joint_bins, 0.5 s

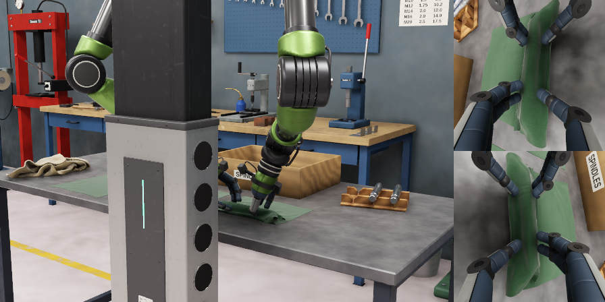R joints -38 -34 103 24 -69 15, 222 -48 31, 46 42 -78, 86 0 50, 23, tips 0 -20 146, 12 19 147, -12 19 146. L joints -36 -34 103 24 -70 13, 224 53 30, 45 -42 -79, -87 0 -49, 23, tips 0 20 146, 12 -19 147, -12 -20 147. Torso joints 839. Base. Camera -1058 -889 458, 79 59 -17, 60 -80 0

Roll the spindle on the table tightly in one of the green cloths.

109 121 133 128 137 145 45 128 128 128 128 128 128 128 128 128 110 121 133 129 137 143 45 128 128 128 128 128 128 128 128 128 128 128 128 128
